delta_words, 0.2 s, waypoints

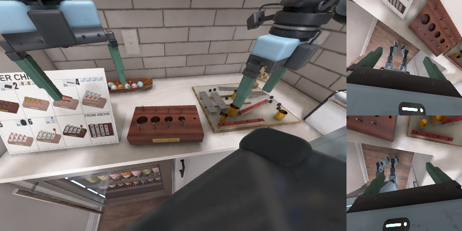R 201 163 240, 0 100 0, 86 0 51, 110. L -167 121 211, 0 100 0, 86 0 51, 110. Base. Camera 439, 0 71 71, 100 0 0

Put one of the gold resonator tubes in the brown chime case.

R near 1 tipaway 0 L near 1 B528477605
